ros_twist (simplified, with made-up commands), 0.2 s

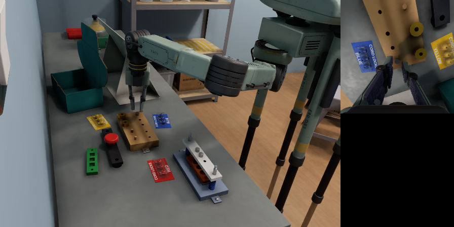R 664 -153 72, 0 0 -100, 96 -29 0, 20. Base. Camera 920 764 611, -34 -79 -51, -93 35 7

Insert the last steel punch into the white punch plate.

twist: {linear: {x: 0.004, y: 0.002, z: -0.067}, angular: {x: 0.00, y: 0.00, z: 0.02}}
gripper: {position: 0.020}
cmd_vel: {linear: {x: 0.000, y: 0.000}, angular: {z: 0.00}}
